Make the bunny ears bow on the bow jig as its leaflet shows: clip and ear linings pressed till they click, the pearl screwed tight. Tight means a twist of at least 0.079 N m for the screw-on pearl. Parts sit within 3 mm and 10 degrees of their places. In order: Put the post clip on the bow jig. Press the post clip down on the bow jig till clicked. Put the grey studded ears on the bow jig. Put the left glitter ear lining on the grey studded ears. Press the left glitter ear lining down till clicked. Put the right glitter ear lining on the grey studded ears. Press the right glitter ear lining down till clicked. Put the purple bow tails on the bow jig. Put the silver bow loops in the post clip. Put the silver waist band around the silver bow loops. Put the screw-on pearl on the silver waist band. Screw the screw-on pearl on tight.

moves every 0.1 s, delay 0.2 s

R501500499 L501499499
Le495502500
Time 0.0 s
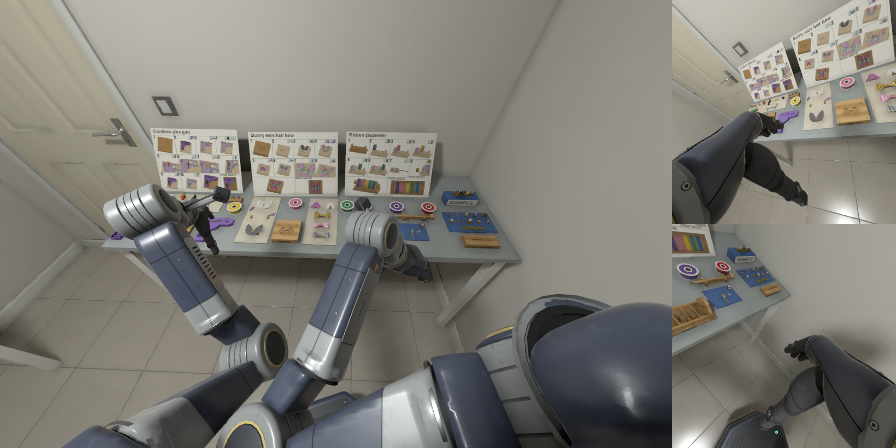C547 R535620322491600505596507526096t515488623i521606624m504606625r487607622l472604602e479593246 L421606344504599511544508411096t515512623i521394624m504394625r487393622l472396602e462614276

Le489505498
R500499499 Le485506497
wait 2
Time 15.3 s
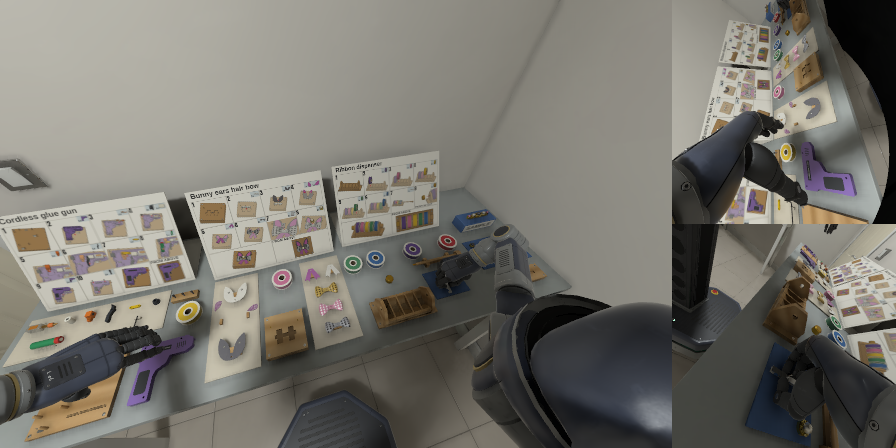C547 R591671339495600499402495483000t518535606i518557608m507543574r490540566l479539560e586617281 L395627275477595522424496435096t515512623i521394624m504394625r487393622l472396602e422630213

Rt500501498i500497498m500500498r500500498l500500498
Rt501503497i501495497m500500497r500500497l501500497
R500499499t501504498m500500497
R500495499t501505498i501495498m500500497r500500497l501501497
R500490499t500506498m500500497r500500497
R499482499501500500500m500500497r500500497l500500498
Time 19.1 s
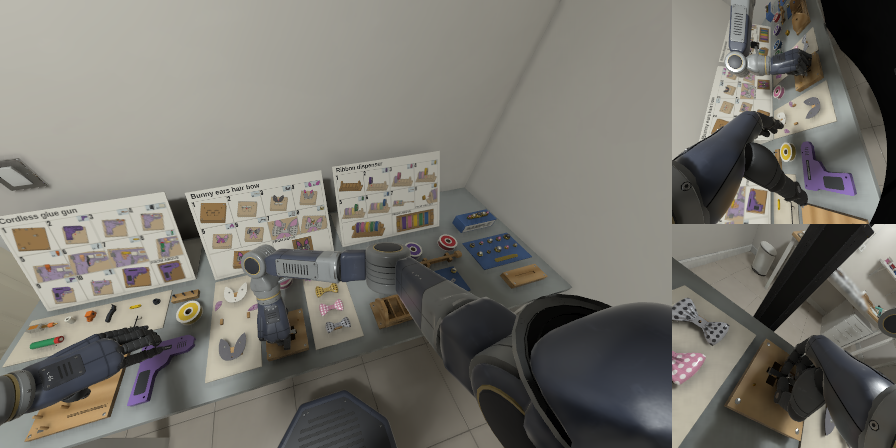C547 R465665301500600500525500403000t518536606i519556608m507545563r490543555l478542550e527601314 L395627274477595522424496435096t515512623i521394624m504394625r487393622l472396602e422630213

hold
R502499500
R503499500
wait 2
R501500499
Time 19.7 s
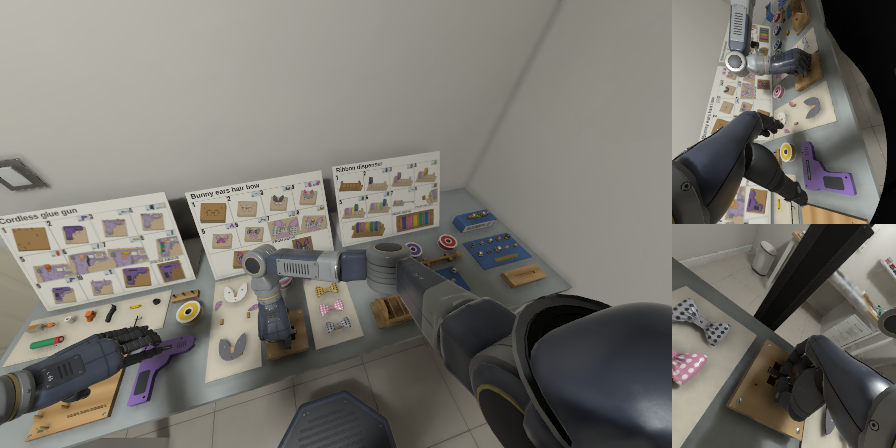C547 R465665301500600500525500403000t518536606i519556608m507545563r490543555l478542550e528601314 L395627274477595522424496435096t515512623i521394624m504394625r487393622l472396602e422630213

hold
R501499499500500497500
R501499498500500492500
R500499498500501491500
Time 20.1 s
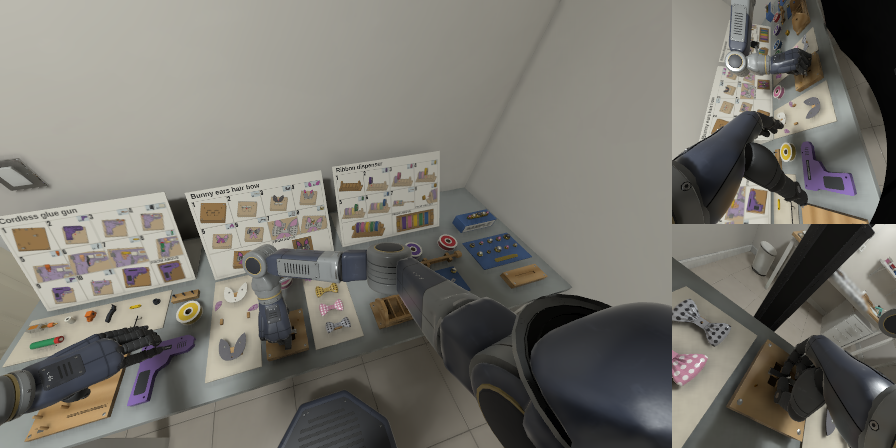C547 R465665301504600500525499403000t518536606i519556608m507545563r490543555l478542550e527601314 L395627274477595522424496435096t515512623i521394624m504394625r487393622l472396602e422630213

R500499499500501494500
R501499500500500497500
R502499499500500498500
hold
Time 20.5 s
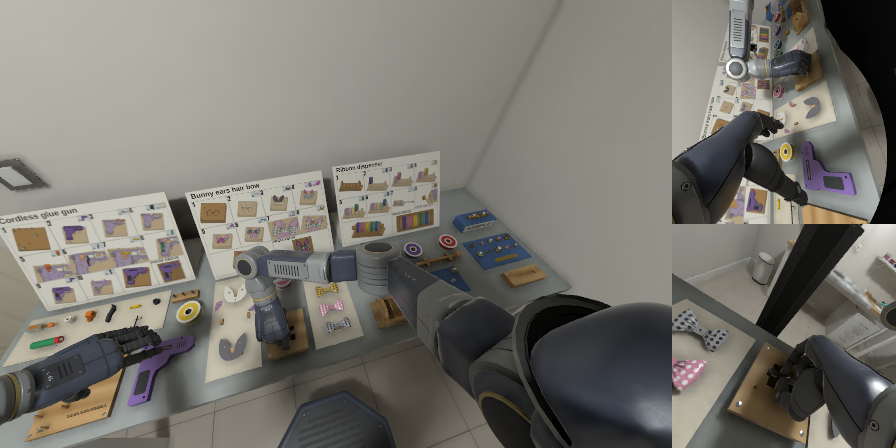C547 R466665301513599500524497403000t518536606i519556608m507545563r490543555l478542550e521600313 L396627274477595522424496435096t515512623i521394624m504394625r487393622l472396602e422630213

hold
hold
R502500501502498499500
R503501501503497498500
R502503500
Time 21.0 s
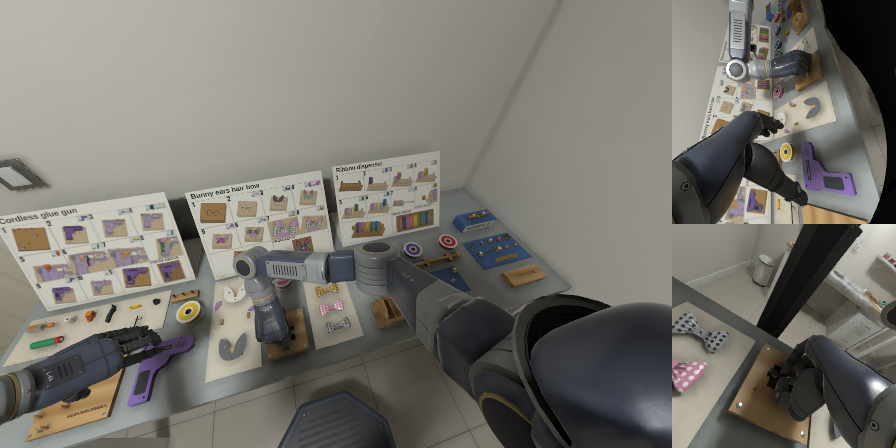C547 R466665301513599500524497403000t518536606i519556608m507545563r490543555l478542550e521599313 L395627274477595522424496435096t515512623i521394624m504394625r487393622l472396602e422630213

R502503499
R502502499
R501501498
R501501498
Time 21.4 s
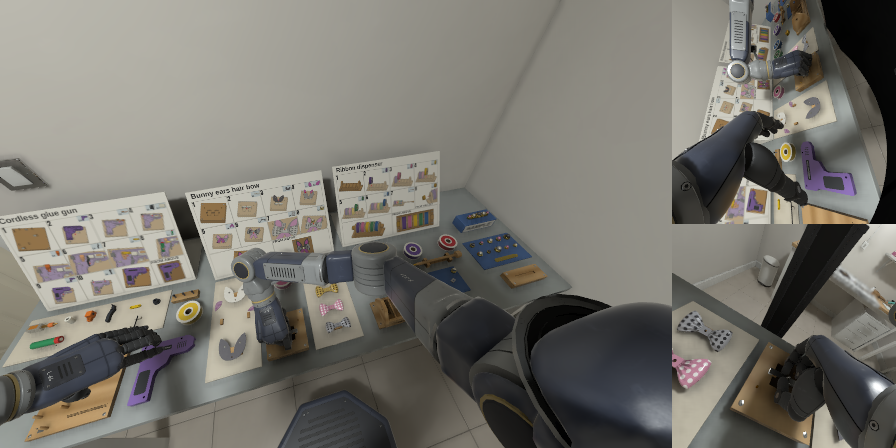C547 R466666301515599503527499404000t518536606i519556608m507545563r490543555l478542550e520599313 L395627274477595522424496435096t515512623i521394624m504394625r487393622l472396602e422630213

R501501498
hold
R500501499
hold
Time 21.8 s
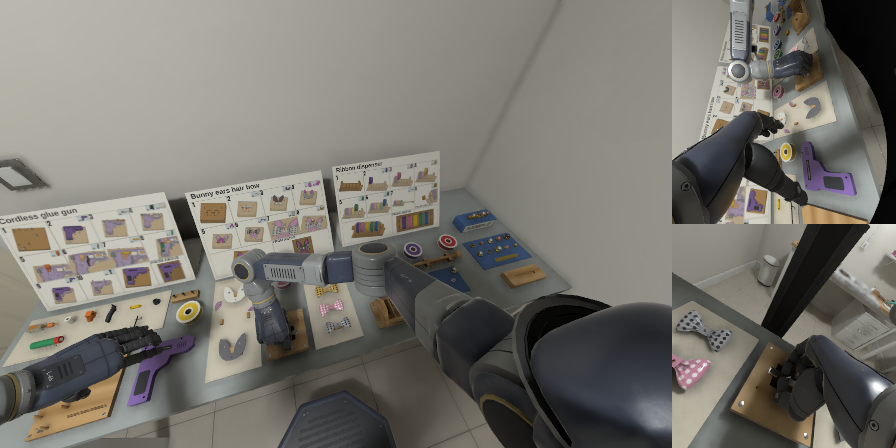C547 R466667301515599503527499404000t518536606i519556608m507545563r490543555l478542550e520600312 L395627274477595522424496435096t515512623i521394624m504394625r487393622l472396602e422630213

R500502499
hold
R501502499
hold
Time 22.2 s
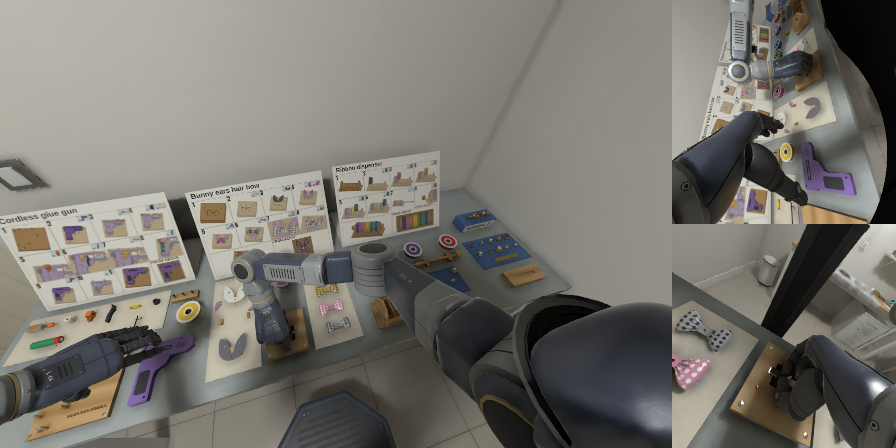C547 R466667301515599503527499404000t518536606i519556608m507545563r490543555l478542550e519599312 L395627275477595522424496435096t515512623i521394624m504394625r487393622l472396602e422630213

hold
Rt500503499i500497499
Rt500500501i500499500
Rt500498500i500502500
Rt500497501i500503500
hold
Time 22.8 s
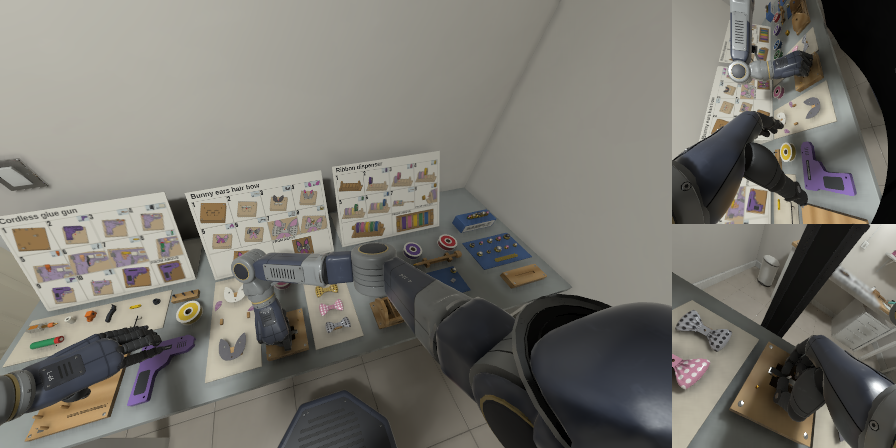C547 R466667301515599503527499404000t518536606i519556608m507545563r490543555l478542550e519600312 L395627275477595522424496435096t515512623i521394624m504394625r487393622l472396602e422630213

Rt500497501
R500499499i499502501
R498494499t499497501
R497493499t499503501i500496501m499498512r500497511l501497509
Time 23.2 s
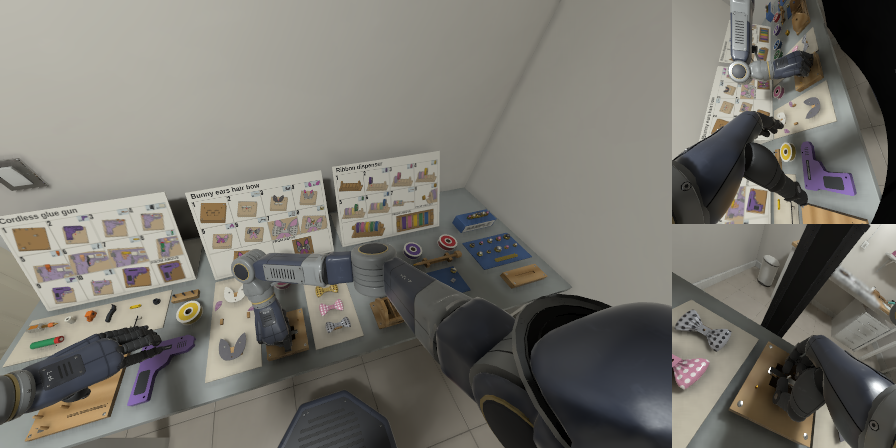C547 R466666301515599503527499404004t518533606i518559608m507545563r490543555l478542550e519600312 L395627275477595522424496435096t515512623i521394624m504394625r487393622l472396602e422630213

R499495498
Rt500504500i501495500
Rt500503500i501495499
R502500500t500503500
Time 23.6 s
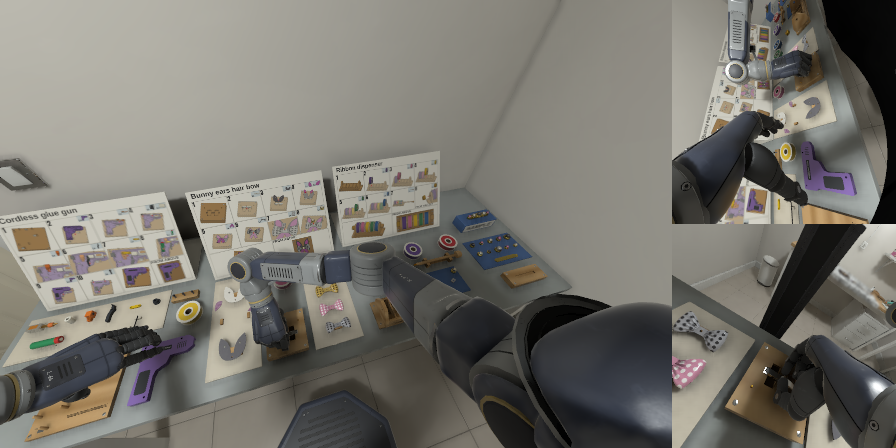C547 R465665301515599503527499404000t518536607i519555609m506543574r490540566l479539559e519599312 L395627274477595522424496435096t515512623i521394624m504394625r487393622l472396602e422630213

hold
Rt501504496i501494496m500500499r500500499l500500499
Rt502511491i503488491m500500497r500500497l500500498
Rt503517488i504483487l501500497
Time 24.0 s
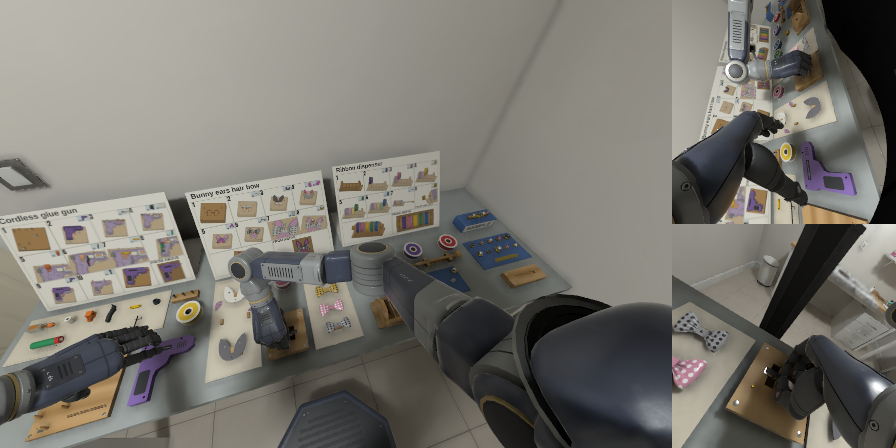C547 R465665301515599503527499404000t518538607i519552608m506543574r490540566l479539559e519599312 L395627274477595522424496435096t515512623i521394624m504394625r487393622l472396602e422630213

Rt502516489i504484488m500500497r500500497
R501501499t502514492i503486491m500500497r500500497l501501497
R501505500t501509495i502490494m500500497r500500497
R501508500t501508496i502492495m500500497r500500497l500500498e495498500
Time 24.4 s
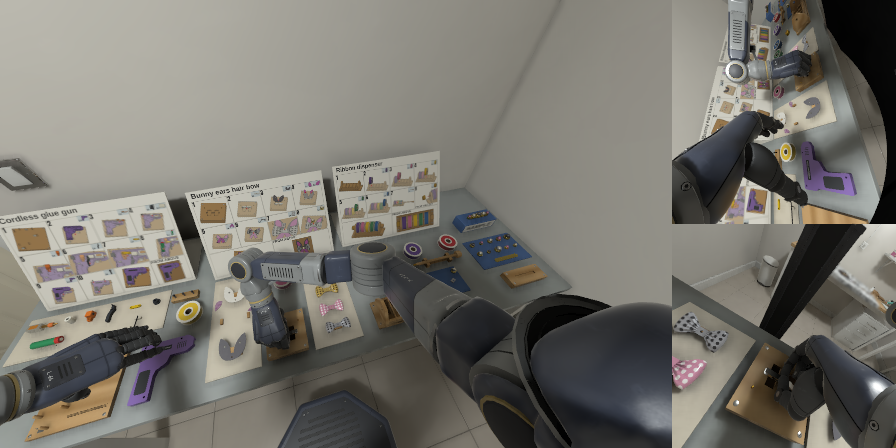C547 R465665301515599503527499404000t518538606i519551607m506543570r490540562l479540555e519599312 L395627275477595522424496435096t515512623i521394624m504394625r487393622l472396602e422630213

R501512499t501510495i502490494m500500497r500500497l500500498e495500498
R501514500t501512494i502489494m500500497l500500498
R502514500t501514493i503487493m500500497r500501497l500501498
R502515500t501516493i503486492m500500497
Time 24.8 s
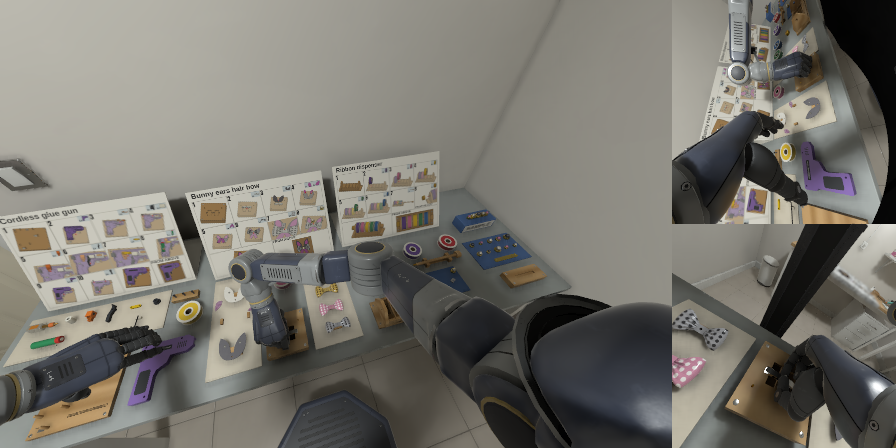C547 R464667301515599502527498404000t518537604i520551606m506543566r490540559l479540553e518599313 L395627275477595522424496435096t515512623i521394624m504394625r487393622l472396602e422630214

R502515500t501517492i503484491m500501498l500501499
Rt502518492m500501498r500501499l500501499
Rm500501499
Rm500501499r499501499
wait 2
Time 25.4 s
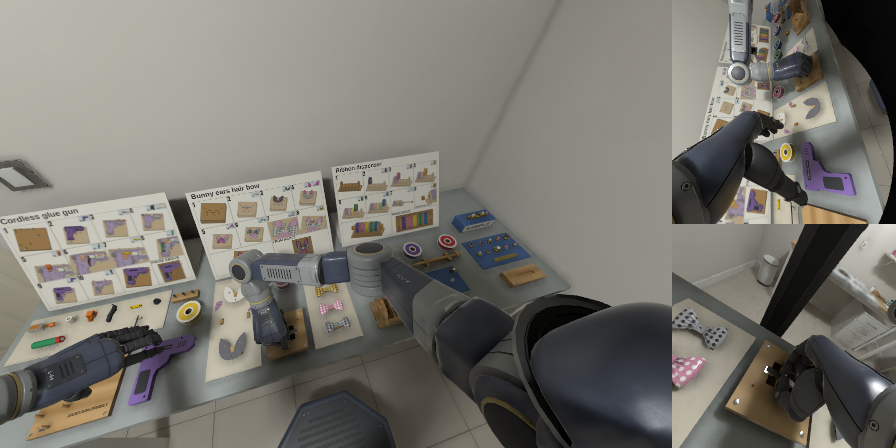C547 R464667301515599503526499404000t518537603i520551605m506545563r490542556l478541551e517599313 L395627275477595522424496435096t515512623i521394624m504394625r487393622l472396602e422630214

R502508500
R502501500
R502498500
R502496500500500499500t502518490i504483489r500501499
hold
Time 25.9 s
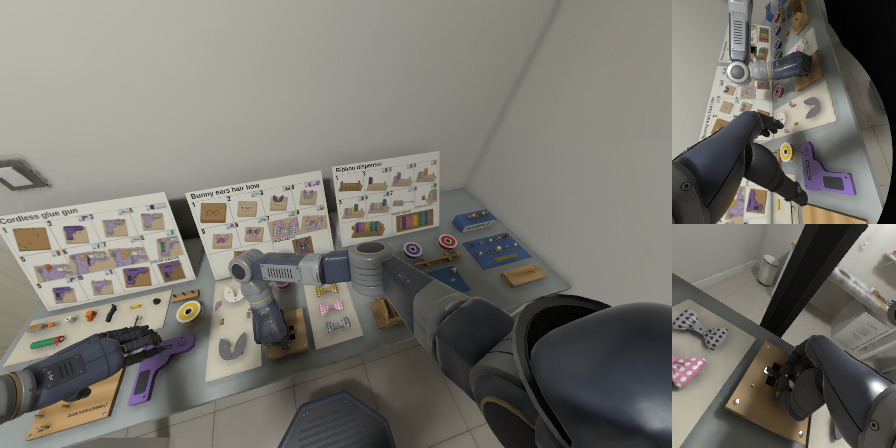C547 R465666301515599503527499404000t518538606i519551607m506545562r490542556l478541551e518599312 L395627275477595522424496435096t515512623i521394624m504394625r487393622l472396602e422630213

R501498499t502517488i504483486
Rt502516489i504484488r500501500
Rt502512492i503488491r500501499l500501499
Rt501508495i502491494m500500499
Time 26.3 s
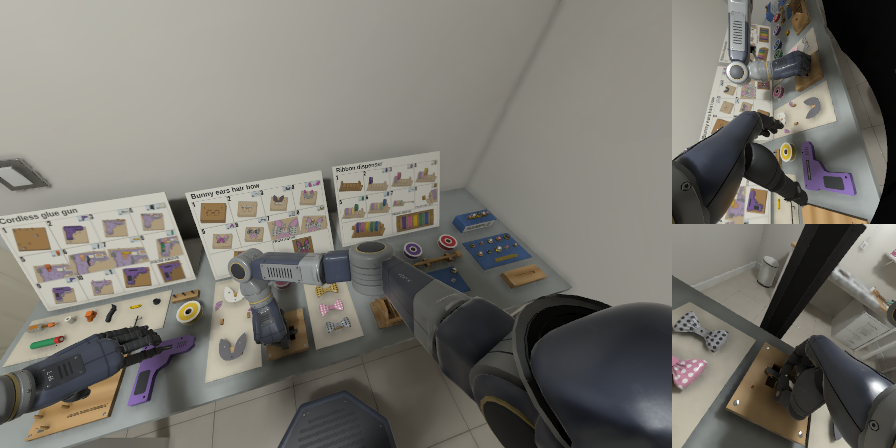C547 R465665301516599503527498404000t518538606i519551608m506545562r490543556l478541551e518599312 L395627275477595522424496435096t515512623i521394624m504394625r487393622l472396602e422630213

R501502499
R501506500
R501509500m500500501r500500501l500500501
R501511499t501509495
